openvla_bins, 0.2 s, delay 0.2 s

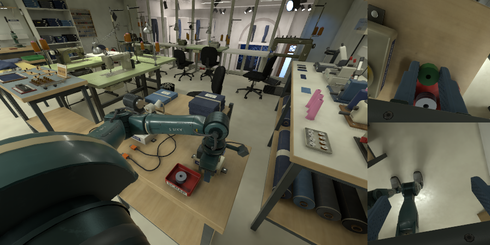R 481 291 142, 0 82 57, 74 38 -55, 110. L 86 180 498, -1 82 57, -41 51 -75, 27. Base. Head 42 35. Camera 501, 0 -82 -57

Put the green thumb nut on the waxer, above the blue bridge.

128 128 128 128 128 128 255 129 114 133 128 121 121 0 128 128 128 128 128
